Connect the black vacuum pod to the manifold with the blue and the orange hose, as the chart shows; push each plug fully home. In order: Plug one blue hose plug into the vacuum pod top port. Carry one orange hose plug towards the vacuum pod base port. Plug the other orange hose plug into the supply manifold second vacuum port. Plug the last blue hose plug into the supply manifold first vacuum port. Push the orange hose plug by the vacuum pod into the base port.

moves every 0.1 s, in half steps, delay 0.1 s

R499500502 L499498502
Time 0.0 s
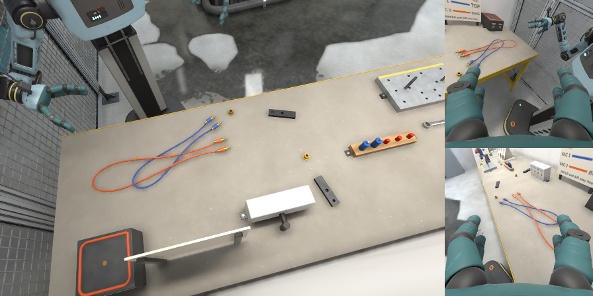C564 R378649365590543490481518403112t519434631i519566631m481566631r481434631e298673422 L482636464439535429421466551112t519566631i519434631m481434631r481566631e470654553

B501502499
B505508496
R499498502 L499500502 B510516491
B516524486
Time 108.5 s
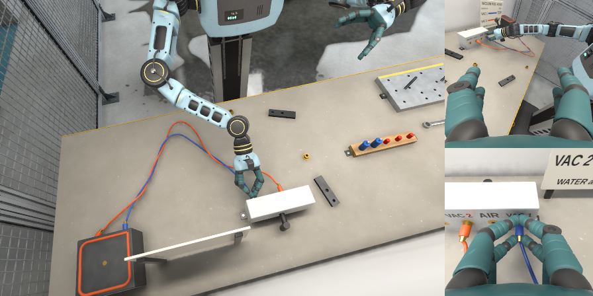C564 R517691306518558421403500477000t519496631i519505632m481511630r481491630e443643389 L602636418417535456445466576112t519566631i519434631m481434631r481566631e623654504

R498498495
R498498499
R498498504
R496498507
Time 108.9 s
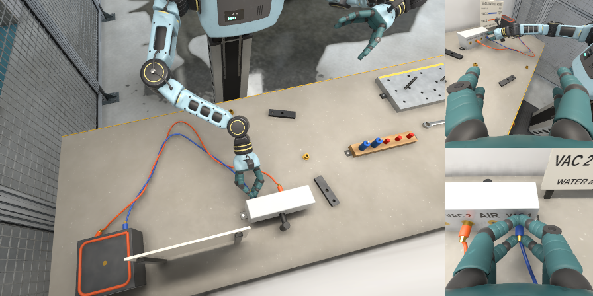C564 R517691306518558421403500477000t519496631i519505632m481511630r481491630e443643389 L602636418417535456445466576112t519566631i519434631m481434631r481566631e623654504

R497498510
hold
hold
hold
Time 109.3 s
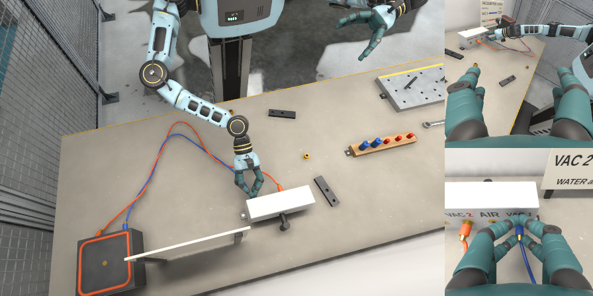C564 R517691307518558420403500477000t519496631i519505632m481511630r481491630e442644389 L602637417417535456445466576112t519566631i519434631m481434631r481566631e623654504

R497498505
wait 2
Rt500519488i500468477m500471482r500527483
R496498507t500505495i500486490m500486493r500512493
R494488515t500489500i500508498m500504500r500494500e493490496
R493474526t500485500i500515499m500510501r500489501
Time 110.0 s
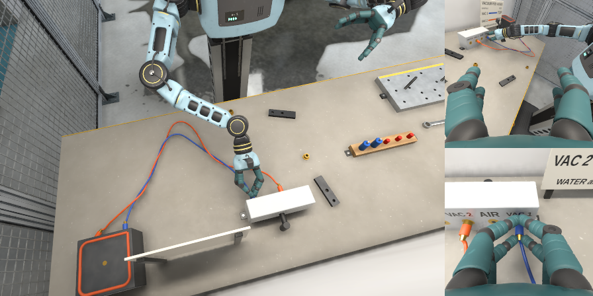C564 R517691307519557420403500477000t519495631i519505632m481511630r481491630e442644389 L602637417417535456445466576112t519566631i519434631m481434631r481566631e623654504

R481450540m500511501r500487501
R466430550502502501500i500511501m500509501r500490502
R434426544504508500500m500504500r500496500
R395438530507518499500m500501500
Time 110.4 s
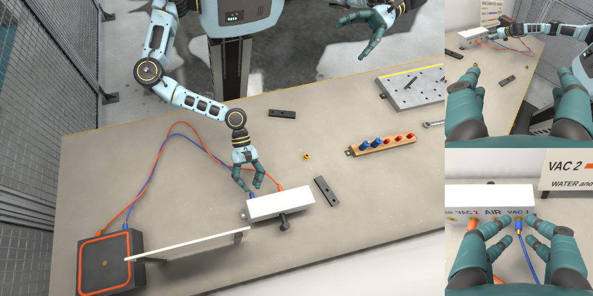C564 R515685312518557420403500478021t519481631i519518631m481520631r481480631e437641389 L602637417417535456445466576112t519566631i519434631m481434631r481566631e623654504

R363460511511524501500
R343482493511528501500
R334498480512530502500
R332508474513530500500
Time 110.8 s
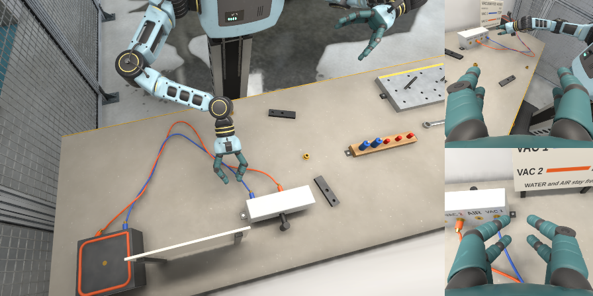C564 R498678314511560421401501487024t519480631i519520631m481521631r481480631e424636393 L602637417417535456445466576112t519566631i519434631m481434631r481566631e623654504

R333510470513530500500
R333512470513530500500
R339512471511528501500
R350510475511526501500e464476526
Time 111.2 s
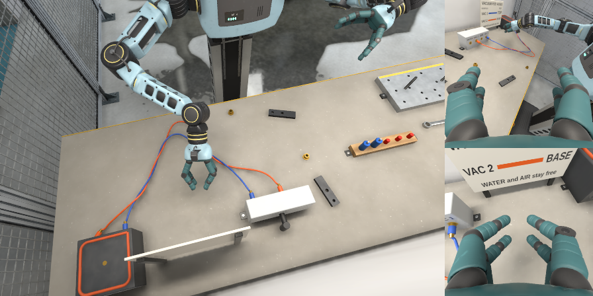C564 R472679310499566425400501503024t519480631i519520631m481521631r481480631e414633399 L602636417417535456445466576112t519566631i519434631m481434631r481566631e623654504

R371508479506520501500e470480522
R390506482504514500500
R421504487
R451502494
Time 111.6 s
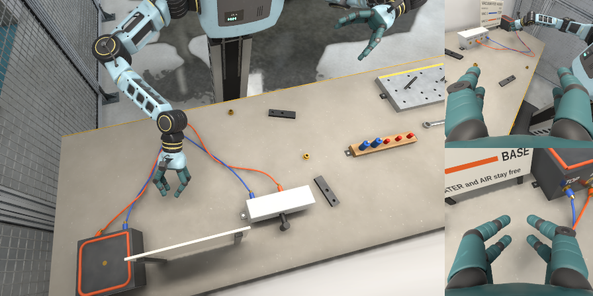C564 R451681306490569428401500514024t519480631i519520631m481521631r481480631e408630403 L602636417417535456445466576112t519566631i519434631m481434631r481566631e623654504

hold
hold
hold
hold
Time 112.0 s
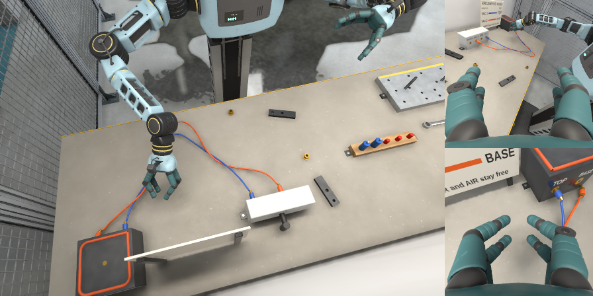C564 R445682305489569429401500516024t519480631i519520631m481521631r481480631e407630405 L602636417417535456445466576112t519566631i519434631m481434631r481566631e623654504

B500499500
B500492500
B500481500
B500467500
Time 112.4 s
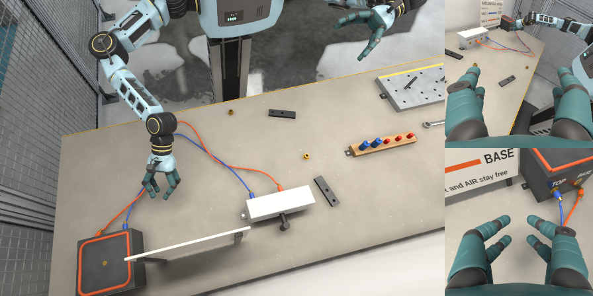C564 R444681304488569429401500516024t519480631i519520631m481521631r481480631e406630404 L601637417417534456445466576112t519566631i519434631m481434631r481566631e622654504

B499455500
B499446499
B499440499
B499436499
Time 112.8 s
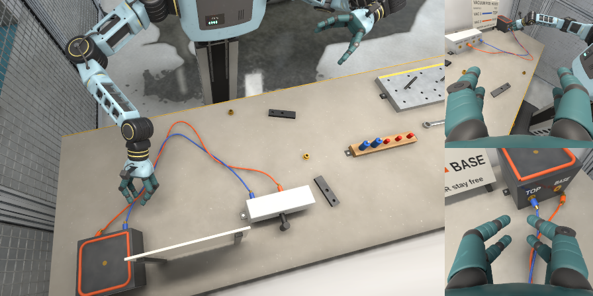C564 R424682300489569429401500516024t519480631i519520631m481521631r481480631e389630401 L581636412417535456445466576112t519566631i519434631m481434631r481566631e606654500

B499436500
B500440500
B500446500
B499455500
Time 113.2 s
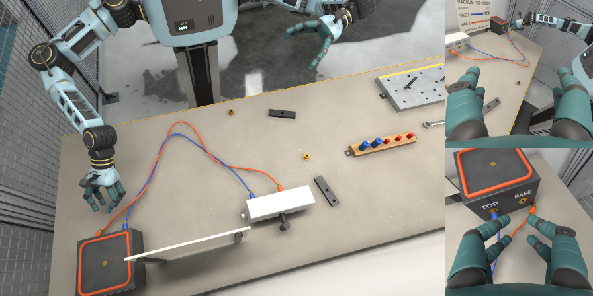C564 R399682294489569429401500516024t519480631i519520631m481521631r481480631e364630395 L556636407417535456445466576112t519566631i519434631m481434631r481566631e580654494

B499466500
B500479499
R507494504
hold
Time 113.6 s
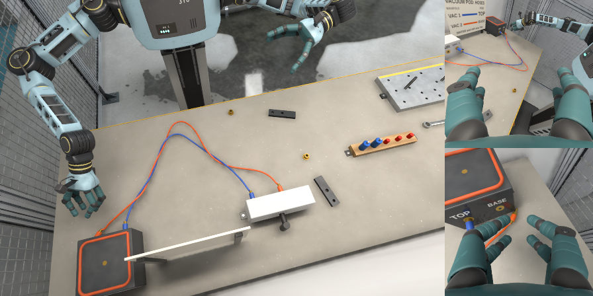C564 R386682292489570429401500516024t519480631i519520631m481521631r481480631e349630392 L543636404417535456445467577112t519566631i519434631m481434631r481566631e566654491

hold
hold
hold
hold
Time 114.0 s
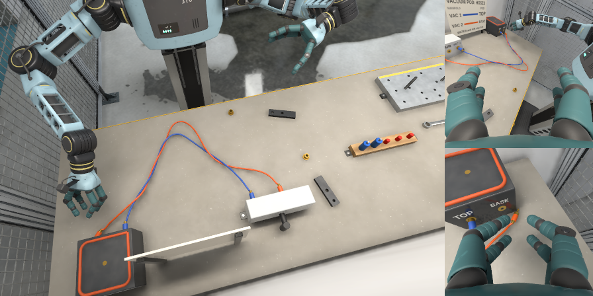C564 R388681292488569429401500516024t519480631i519520631m481521631r481480631e349630392 L545637404417535456445466577112t519566631i519434631m481434631r481566631e566654491

hold
hold
R502504496497506496500
R501510489498514492500
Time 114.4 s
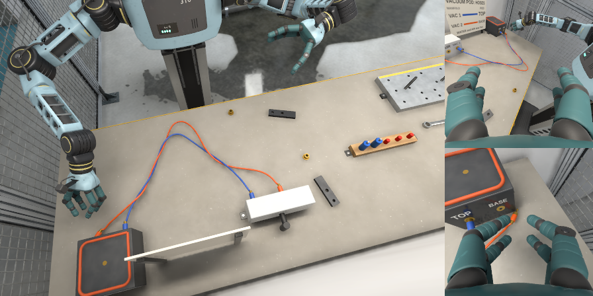C564 R387682292488569429401500516024t519480631i519520631m481521631r481480631e349630392 L544636404417535456445466577112t519566631i519434631m481434631r481566631e566654491

R501520478494524486500
R499528468493532483500
R502534462491538479500
R502538462492540477500
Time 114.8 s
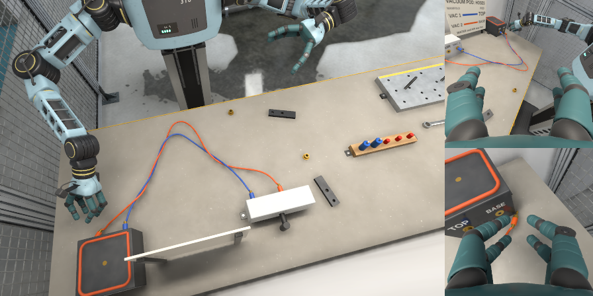C564 R387685288485569429404508528024t519480631i519520631m481521631r481480631e352632389 L544636404417535456445466577112t519566631i519434631m481434631r481566631e566654491

R504536466491536479500
R504534471493530483500
R504532475495520488500
R504528480497512494500
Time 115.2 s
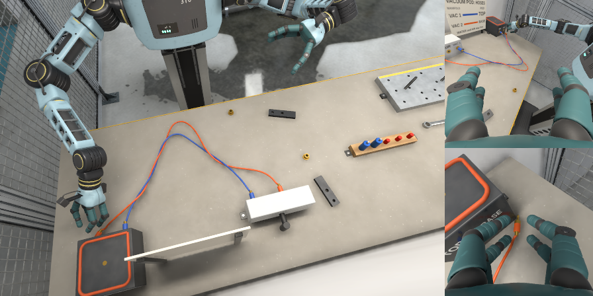C564 R388690282479568430412519544024t519480631i519520631m481521631r481480631e359636385 L544636404417535456445466577112t519566631i519434631m481434631r481566631e566654491

R502518488
hold
hold
hold
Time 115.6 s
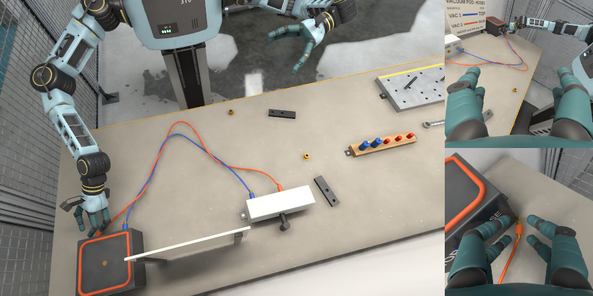C564 R388693280478568430414521547024t519480631i519520631m481521631r481480631e362638383 L544636404417535456445466577112t519566631i519434631m481434631r481566631e566654491

hold
R499510497501500503500t500504500i500496500m500495500r500504500
R499520493503502504500
R500528491504502505500m500496500
R502530492t500504498i500491497m500492497r500507498
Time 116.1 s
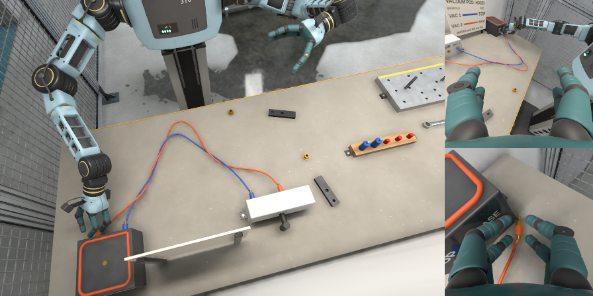C564 R388695279476568431414519548018t519483631i519517631m481517631r481482631e364639383 L544636404417535456445466577112t519566631i519434631m481434631r481566631e566654491

R500528496t500499500i500499500m500499500r500499500
R501522498501500503500t500500501i500501500r500500501
R500514500
R500508500
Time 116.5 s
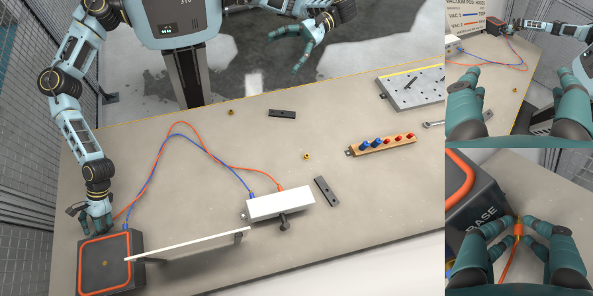C564 R388699278475569432414517549015t519484631i519515631m481515631r481484631e367640381 L545636404417535456445466577112t519566631i519434631m481434631r481566631e566654491

hold
Rm500501500
hold
hold
Rt500506500i500496501m500496501r500505500
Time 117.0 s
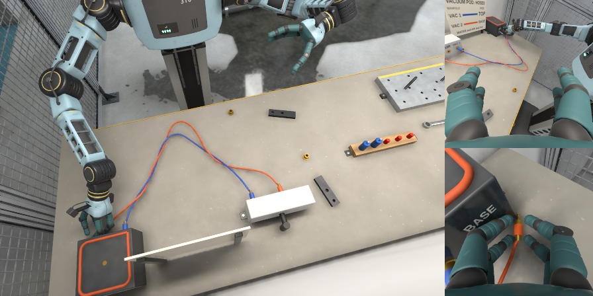C564 R388700278475568432414517549016t519484631i519516631m481515631r481484631e368641381 L545636404417535456445466577112t519566631i519434631m481434631r481566631e566654491

hold
Rt500506500i500495500m500496500r500506500
Rt500506500i500494500m500495500r500506500
Rt500506500i500494500m500494500r500506500
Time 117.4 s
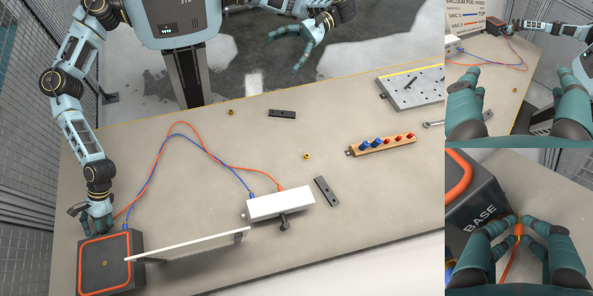C564 R388700278475569432414517549006t519490631i519512631m481512631r481488631e368641381 L545636404417535456445466577112t519566631i519434631m481434631r481566631e566654491

Rt500506500i500494500m500499500r500501500
Rt500506500i500494500r500501499
Rt500506499i500493499
Rt500505499i500492499
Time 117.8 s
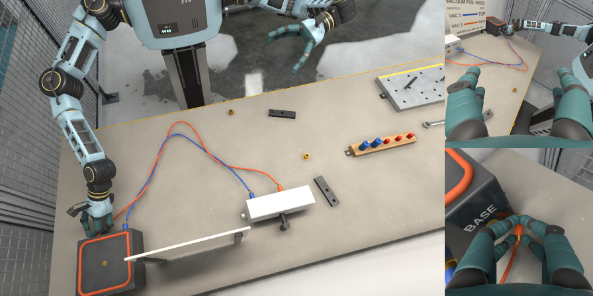C564 R389700278475569432414517549000t519495632i519508632m481512632r481488632e368641381 L545636404417535456445466577112t519566631i519434631m481434631r481566631e566654491

Rt500506497i500492496m500494498r500508497
Rt500513493i500481490m500482492r500519492
Rt500521487i500470480m500471484r500530483
Rt500525483i500463473m500464476r500536476
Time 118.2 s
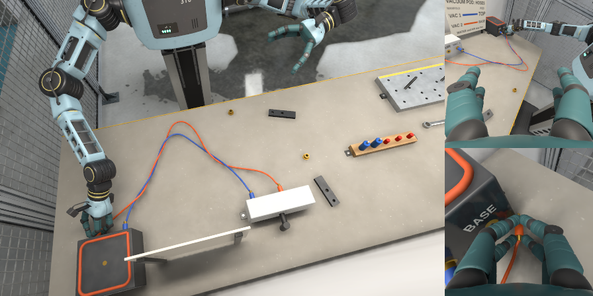C564 R388700278475569432414517549000t519497632i519507633m481511631r481490631e368641381 L544636404417535456445466577112t519566631i519434631m481434631r481566631e566654491

Ri500463473r500535476
Rt500524484
R501500507502500501500
R504500514504500505500
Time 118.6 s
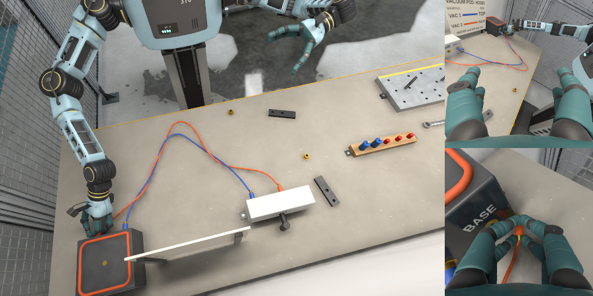C564 R388700278475569432414517549000t519498631i519507632m481510631r481491631e368641381 L544636404417535456445466577112t519566631i519434631m481434631r481566631e566654491

R508500520509494509500
R510500524514486512500
R507500524518476514500
R505500521518468512500
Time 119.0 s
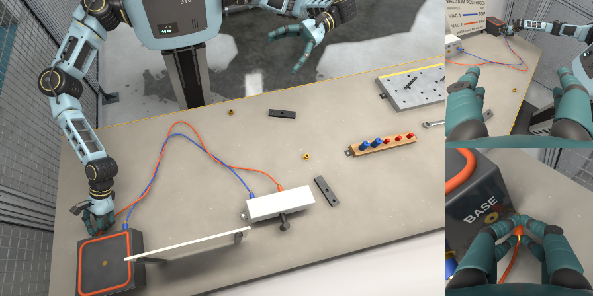C564 R390700281474570434412511546000t519498631i519507632m481510631r481491631e367641381 L545636404417535456445466577112t519566631i519434631m481434631r481566631e566654491

R503498520517464511500
R502496517513460509500
R502490517507458508500
R501482514502456505500
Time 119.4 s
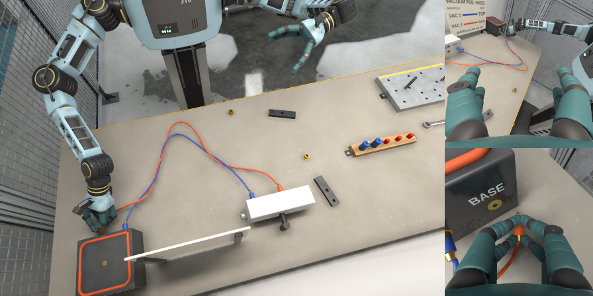C564 R390700283482574436404502529000t519498631i519507632m481510631r481491631e364639382 L544636404417535456445466577112t519566631i519434631m481434631r481566631e566654491

R501478514498454504500
R501474514497454501500
R502472513496456500500
R501472512494456499500
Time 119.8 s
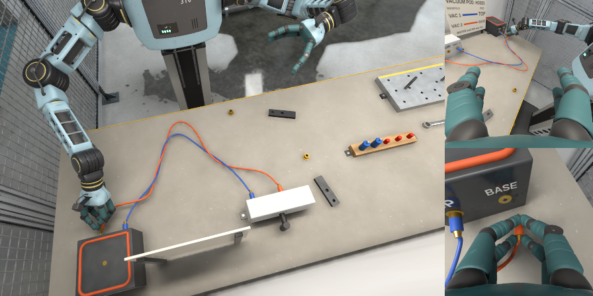C564 R391697285496574433400500506000t519498631i519507632m481510631r481491631e357636386 L544636404417535456445466577112t519566631i519434631m481434631r481566631e566654491

R500472509492460498500
R501474507492464498500
R499476506494472499500
R500480504494478499500
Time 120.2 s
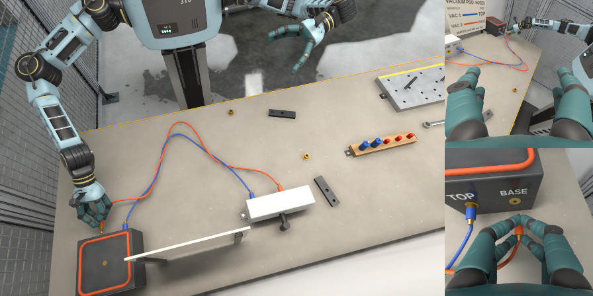C564 R392693286510571431401500485000t519498631i519507632m481510631r481491631e352634390 L544636404417535456445466577112t519566631i519434631m481434631r481566631e566654491

hold
hold
R499496502
hold
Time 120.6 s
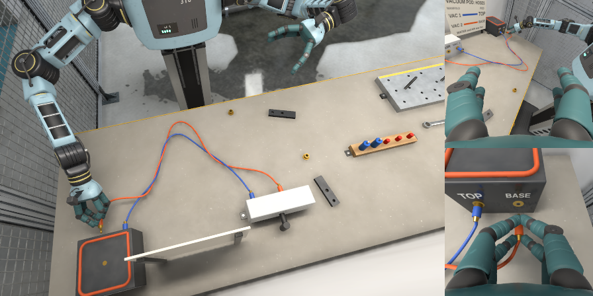C564 R392691287515570430402500478000t519498631i519507632m481510631r481491631e350632391 L544636404417535456445466577112t519566631i519434631m481434631r481566631e566654491

hold
hold
hold
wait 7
R501496503494500499500
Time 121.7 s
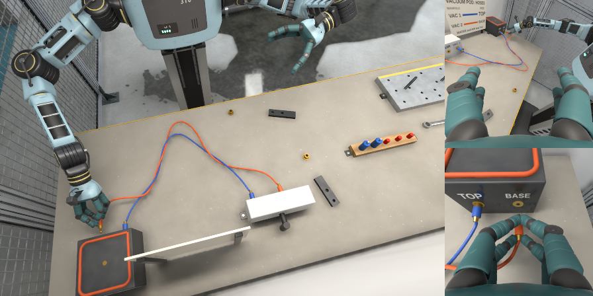C564 R392691286516570430402500478000t519498631i519507632m481510631r481491631e350632391 L544636404417535456445466577112t519566631i519434631m481434631r481566631e566654491

R502494501488500498500
R502494501482500495500
R502492501480500494500
R502494501484500496500
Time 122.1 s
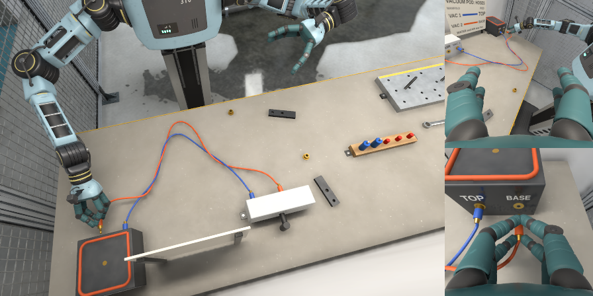C564 R392691286516566426402500478000t519498631i519507632m481510631r481491631e349633392 L544636404417535456445466577112t519566631i519434631m481434631r481566631e566654491

R501496503
hold
hold
hold
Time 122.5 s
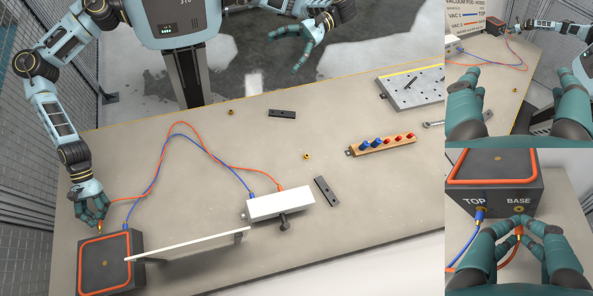C564 R392690286517561423402500478000t519498631i519507632m481510631r481491631e348634393 L544636404417535456445466577112t519566631i519434631m481434631r481566631e566654491

hold
hold
hold
R499498502
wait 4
R501498498
R501498494
R501498489
